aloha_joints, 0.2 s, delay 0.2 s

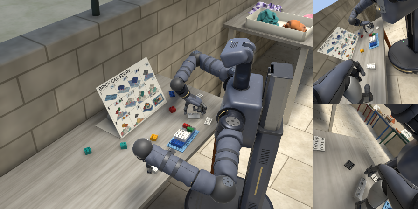R joints 84 43 -90 128 119 -102 -109, 277 -174 36, 0 0 -100, -96 -28 0, 81, tips 15 -1 124, 24 95 125, 7 95 126, -10 40 66, -21 39 59. L joints 100 95 -82 104 128 -93 -64, 359 420 162, 0 0 -100, -17 99 0, 15, tips 17 -26 107, 17 -68 108, 6 -44 74, -10 -40 66, -21 -39 60. Torso joints 503. Base. Camera 71 1384 1177, 22 -79 -57, -96 -26 0
[1.743, 1.657, -1.439, 1.815, 2.240, -1.615, -1.122, 0.15, 0.017, -0.026, 0.107, 0.017, -0.068, 0.108, 0.006, -0.044, 0.074, -0.010, -0.040, 0.066, -0.021, -0.039, 0.060, 1.471, 0.758, -1.577, 2.227, 2.079, -1.783, -1.894, 0.84, 0.015, -0.001, 0.124, 0.024, 0.095, 0.125, 0.007, 0.095, 0.126, -0.010, 0.040, 0.066, -0.021, 0.039, 0.059, 0.503, 0.000, 0.000, 0.000]

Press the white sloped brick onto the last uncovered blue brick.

[1.743, 1.657, -1.439, 1.815, 2.240, -1.615, -1.122, 0.15, 0.017, -0.026, 0.107, 0.017, -0.068, 0.108, 0.006, -0.044, 0.074, -0.010, -0.040, 0.066, -0.021, -0.039, 0.060, 1.431, 0.752, -1.604, 2.217, 2.017, -1.769, -1.903, 0.84, 0.015, -0.002, 0.124, 0.024, 0.095, 0.125, 0.007, 0.095, 0.125, -0.010, 0.040, 0.065, -0.021, 0.039, 0.059, 0.503, 0.000, 0.000, 0.000]
